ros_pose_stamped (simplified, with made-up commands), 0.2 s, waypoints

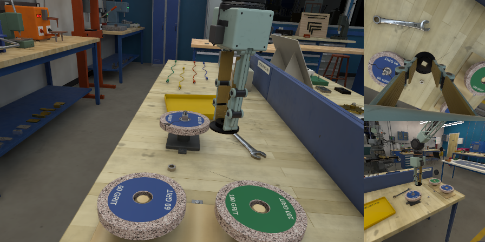R 443 -740 136, 1 1 -100, -95 -32 -1, 45. Base. Camera -151 -644 358, 92 2 -38, 4 -100 6
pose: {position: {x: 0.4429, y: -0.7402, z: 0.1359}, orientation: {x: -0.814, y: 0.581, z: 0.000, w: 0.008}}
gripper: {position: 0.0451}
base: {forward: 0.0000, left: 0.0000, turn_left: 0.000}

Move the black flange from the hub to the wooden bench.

pose: {position: {x: 0.4306, y: -0.7523, z: 0.0869}, orientation: {x: -0.826, y: 0.564, z: -0.003, w: -0.001}}
gripper: {position: 0.0244}
base: {forward: -0.0004, left: 0.0000, turn_left: 0.000}
